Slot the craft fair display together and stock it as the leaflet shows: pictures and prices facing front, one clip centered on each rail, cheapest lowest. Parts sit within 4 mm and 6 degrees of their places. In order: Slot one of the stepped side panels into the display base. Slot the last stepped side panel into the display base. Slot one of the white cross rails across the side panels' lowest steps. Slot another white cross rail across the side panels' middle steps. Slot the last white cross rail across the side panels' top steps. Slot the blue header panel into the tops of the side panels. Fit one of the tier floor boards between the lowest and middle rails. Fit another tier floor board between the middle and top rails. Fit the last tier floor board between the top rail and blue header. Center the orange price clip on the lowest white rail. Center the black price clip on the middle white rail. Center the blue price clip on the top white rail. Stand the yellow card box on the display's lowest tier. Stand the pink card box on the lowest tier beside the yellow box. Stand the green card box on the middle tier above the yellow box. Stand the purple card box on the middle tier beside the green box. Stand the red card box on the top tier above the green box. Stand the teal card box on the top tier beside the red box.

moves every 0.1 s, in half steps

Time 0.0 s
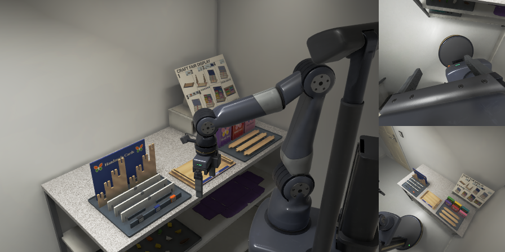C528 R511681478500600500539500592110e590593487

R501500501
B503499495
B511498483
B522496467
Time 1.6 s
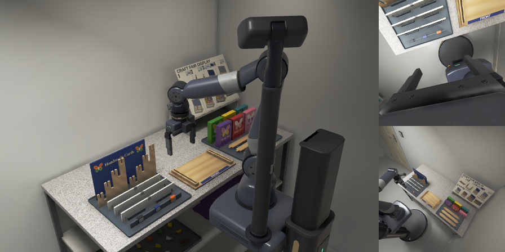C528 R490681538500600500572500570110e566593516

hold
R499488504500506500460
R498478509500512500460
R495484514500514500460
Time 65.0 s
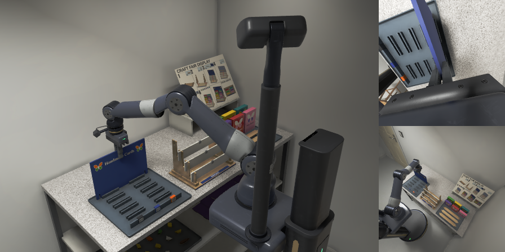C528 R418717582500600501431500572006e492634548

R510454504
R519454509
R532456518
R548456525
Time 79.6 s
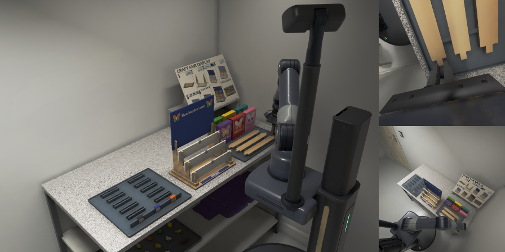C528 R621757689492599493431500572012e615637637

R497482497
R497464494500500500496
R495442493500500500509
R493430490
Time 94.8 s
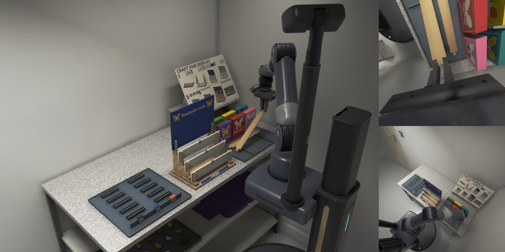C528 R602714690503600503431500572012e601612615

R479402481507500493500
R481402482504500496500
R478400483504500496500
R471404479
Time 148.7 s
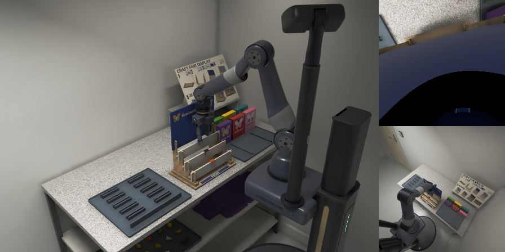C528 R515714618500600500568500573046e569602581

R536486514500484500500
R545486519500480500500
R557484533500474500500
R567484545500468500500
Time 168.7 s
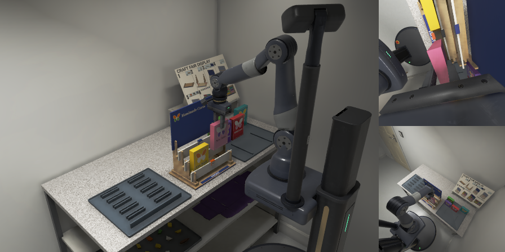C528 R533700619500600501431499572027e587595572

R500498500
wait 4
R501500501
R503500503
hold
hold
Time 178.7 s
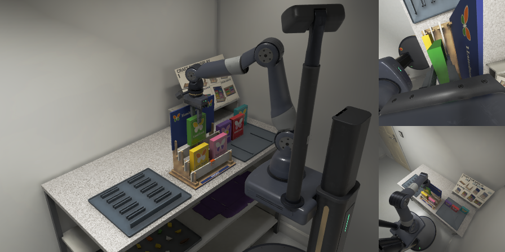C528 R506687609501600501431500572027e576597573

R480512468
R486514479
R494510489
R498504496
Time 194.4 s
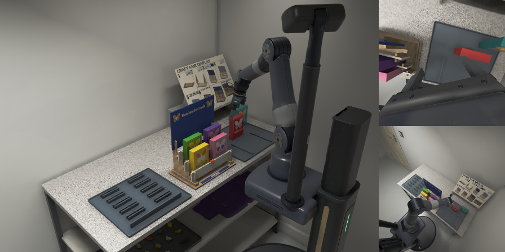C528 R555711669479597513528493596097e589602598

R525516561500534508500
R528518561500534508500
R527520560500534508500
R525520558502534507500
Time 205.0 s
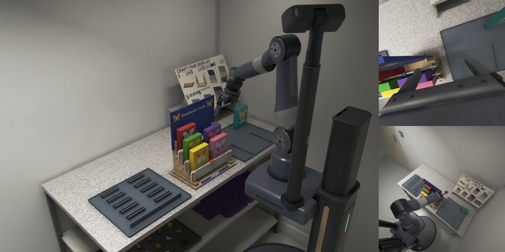C528 R542697653476594524572501569110e591595577

R562524587
R555526591
R551524593
R548526596
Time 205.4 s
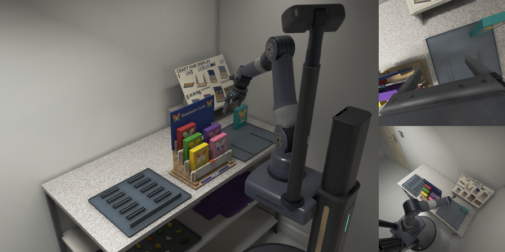C528 R554703672476594524572501569110e591599592

R542526596
R541526597
R539526596
R539528596
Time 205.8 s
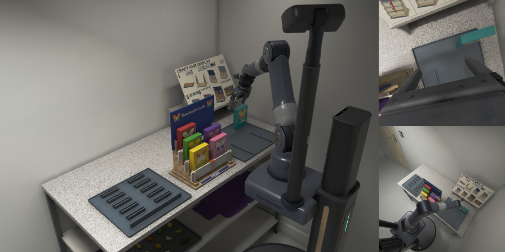C528 R565710697476594524572501569110e592608609

R538530595
R538530595
R536530590
R532528578
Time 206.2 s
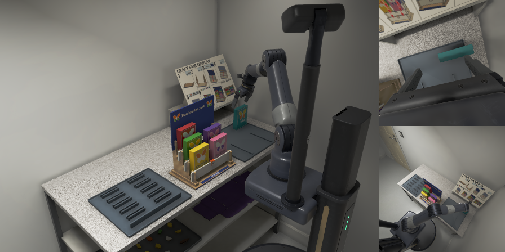C528 R573717717476594524572500569110e594622626

R525524561
R517522543
R511520526
R505514513
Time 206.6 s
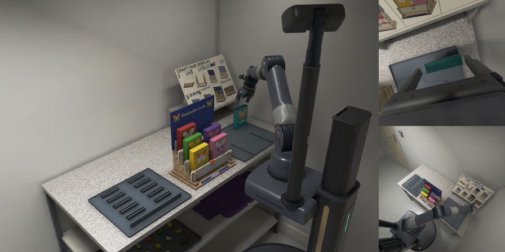C528 R576722726476594524572500569110e596632634

hold
R501500499
hold
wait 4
R498498496
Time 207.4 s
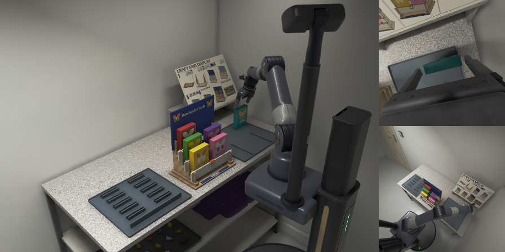C528 R576722726476594525572500569110e596632634

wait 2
R500498497
hold
R500500497
R501510499
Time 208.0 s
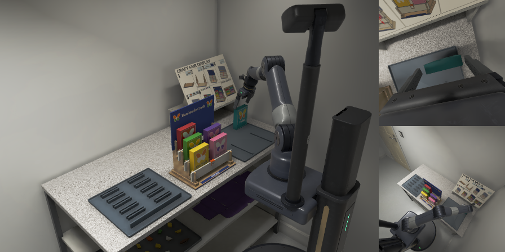C528 R576722726476594525572500569110e596632634

R500520500
R500528500
R500528500
R501520499
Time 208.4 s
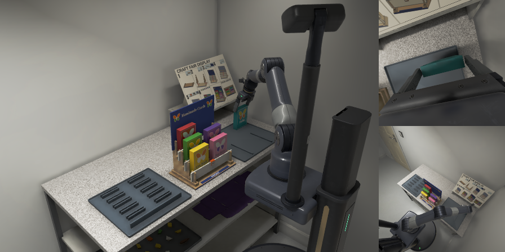C528 R576728726476594525572500569110e595635636

R500510497
hold
hold
R501498499500500500460
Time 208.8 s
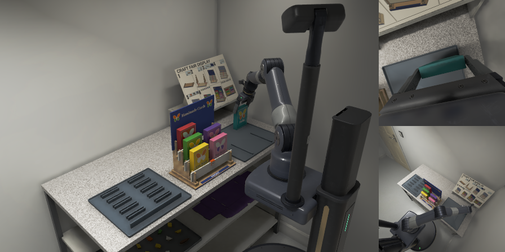C528 R576729726476594525572500569110e595635636

R501498499500500500460
R501498499500500500460
R500498497501500501490
R500494497501500501490
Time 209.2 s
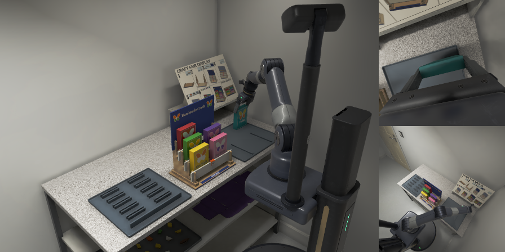C528 R576729726476594525572500569100e596635636

R500480497500500500490
R498462496501500499490
R492450479
R487446461500500500500
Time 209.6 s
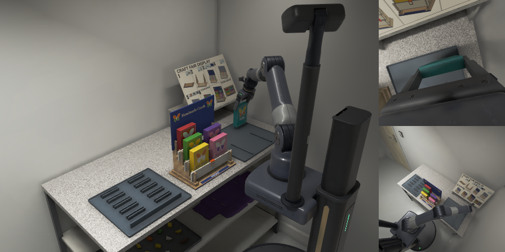C528 R575723724476594525572500569099e595631633

R479442443
R473442429
R468440419
R468438416
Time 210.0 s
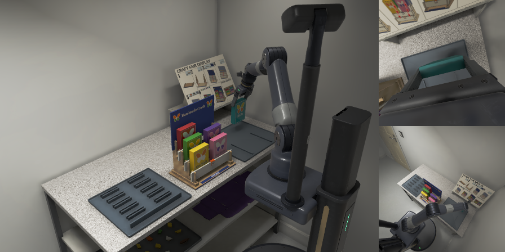C528 R570711710476594526572499569099e593617621

R467440415
R468442416
R467442418
R467442418
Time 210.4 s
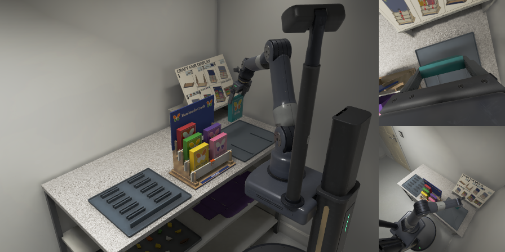C528 R562698692476594526572499569099e592605603

R467442415
R467442415
R464442415
R464444418
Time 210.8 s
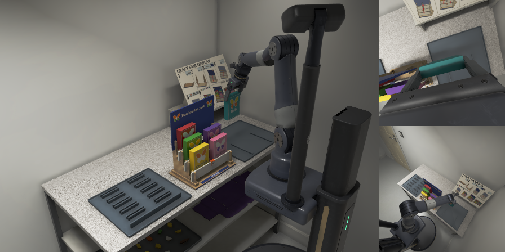C528 R556687676476594526572499569099e593597585

R461444418
R458448418
R453454418
R446458420
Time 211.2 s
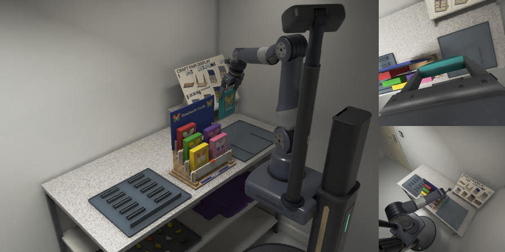C528 R545675656476594526572499569099e596593570

R437470423
R429484429
R425498439
R430510452
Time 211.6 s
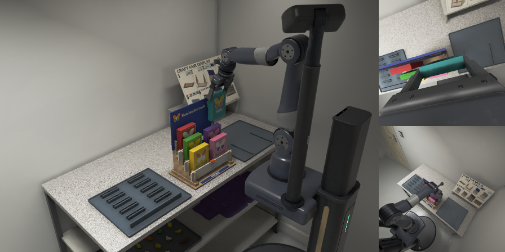C528 R530671640476594526572499569099e598593564

R442520466
R457524476
R473526486
R486524492
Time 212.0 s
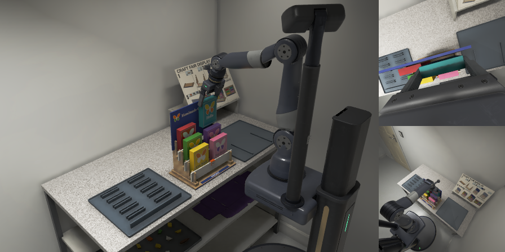C528 R520675635476594525572500569099e594593567

R493514496
R497506497
R501500499500502500500
hold
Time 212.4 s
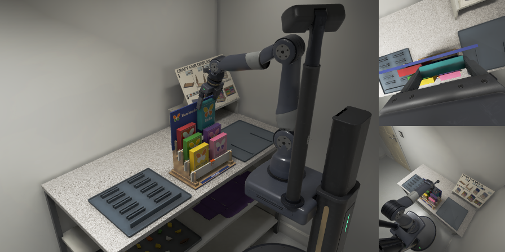C528 R519678634476594525572500569099e593593567

R501498501500500500500
hold
hold
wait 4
R503500503
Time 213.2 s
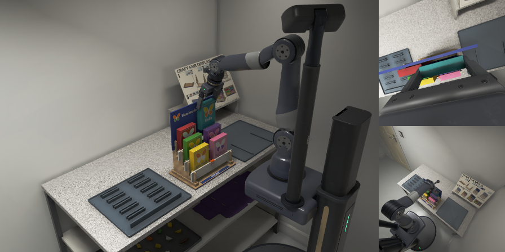C528 R519678634476594525573500569099e593593567

hold
R503498500
hold
R501500499
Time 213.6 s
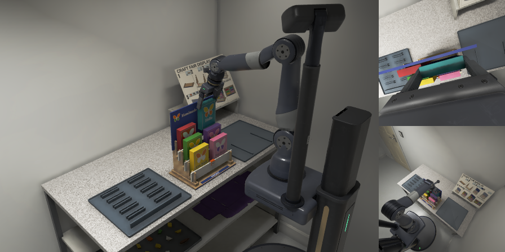C528 R519678634476594525573500569099e593593567

R501510501
R502522504
R500538506
R500552506
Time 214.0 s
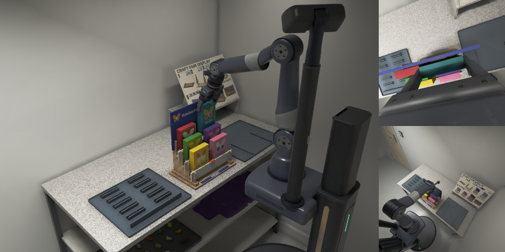C528 R519682635476594525573500569099e591594569

R502556504
R501556501
R501548501499500501500
R501540501
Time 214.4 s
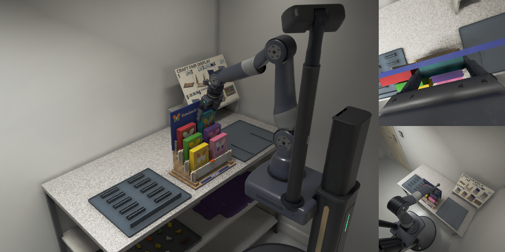C528 R519696636476594525573500569099e586595574

R503524500
R501512499
R501504499
R500502500500500500511
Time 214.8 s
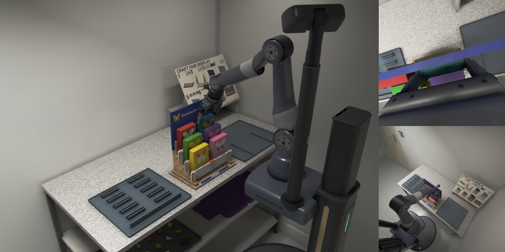C528 R519700636476594525573501569099e584596575

hold
hold
hold
hold
hold
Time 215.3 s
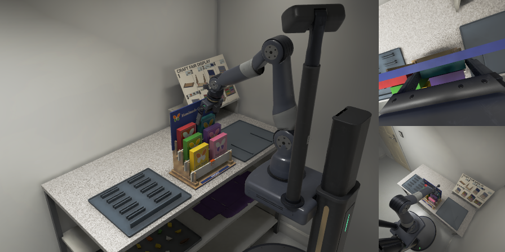C528 R519700636476594525573501569110e584596575

R508480494
R516460485
R531444469
R545436454
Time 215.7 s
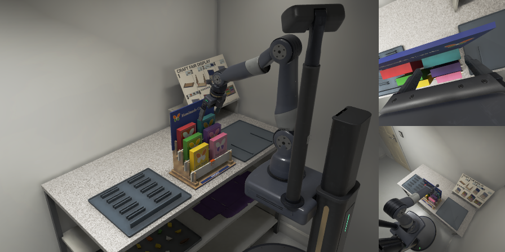C528 R523691631476594525573501569110e590594570

R553436445
R552442447
R541458459
R529472472
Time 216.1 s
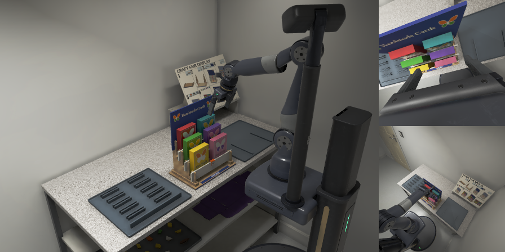C528 R533680621476594525573501569110e606593556

R514486485
R504496496
hold
hold
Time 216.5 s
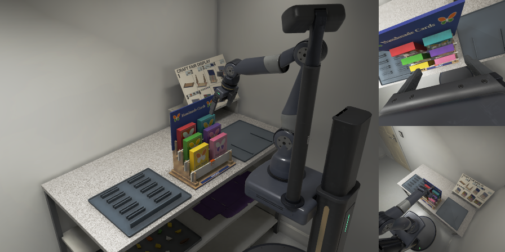C528 R534678619476594525573501569110e608593554

hold
hold
hold
hold
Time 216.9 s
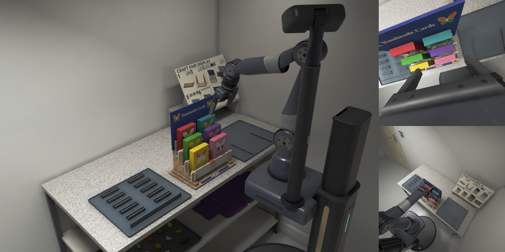C528 R534678620476594525573501569110e608593554

hold
hold
hold
hold
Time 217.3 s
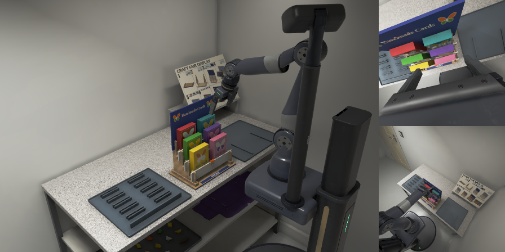C528 R534678620476594525573501569110e608593554

done
